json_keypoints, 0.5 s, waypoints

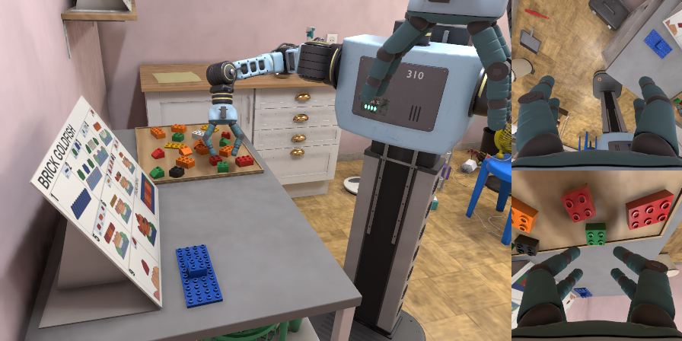R 253 -408 73, 29 30 -91, -71 71 0, 44, tips 18 -30 131, 19 30 131, -19 30 131, -19 -30 131. L 559 164 405, 0 0 -100, 0 -100 0, 112, tips 19 66 131, 19 -66 131, -19 -66 131, -19 66 131. Base. Camera 997 248 511, -72 -52 -45, -60 80 4
{"right": {"points": [218.1, -443.2, 182.3, 276.2, -430.2, 73.2, 230.6, -384.8, 73.3], "thumb": [18.5, -30.2, 131.3], "index": [18.6, 30.3, 131.1], "middle": [-18.6, 29.6, 131.5], "ring": [-18.6, -29.8, 131.1]}, "left": {"points": [558.8, 163.6, 525.3, 558.6, 97.9, 405.3, 558.5, 229.6, 405.4], "thumb": [18.6, 66.1, 131.1], "index": [18.6, -66.1, 131.0], "middle": [-18.6, -66.1, 131.0], "ring": [-18.6, 66.1, 131.0]}, "base": [0.0, 0.0, 0.000]}

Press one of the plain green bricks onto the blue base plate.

{"right": {"points": [219.3, -443.3, 176.0, 278.5, -428.3, 68.1, 234.7, -383.9, 68.3], "thumb": [18.5, -28.7, 130.8], "index": [18.6, 28.2, 130.6], "middle": [-18.6, 27.8, 131.0], "ring": [-18.6, -28.0, 130.6]}, "left": {"points": [558.4, 163.8, 525.3, 558.3, 98.0, 405.3, 558.3, 229.7, 405.3]}, "base": [0.1, 0.0, 0.000]}
